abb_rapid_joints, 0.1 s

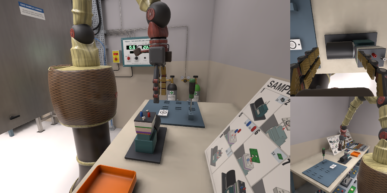R joints 41 17 40 86 1 38 -30, 458 -364 182, 0 2 -100, -22 -98 -2, 92. Torso joints 412. Camera 426 -908 336, -4 96 -28, 100 3 -3
MoveAbsJ [40.9,16.9,39.9,85.6,1.4,38.0,-29.5], vmax, fine, tool0;
g_MoveTo 92.3;
Set_torso [411.7];

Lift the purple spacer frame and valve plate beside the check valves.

MoveAbsJ [46.4,18.8,38.9,83.5,0.4,39.3,-34.2], vmax, fine, tool0;
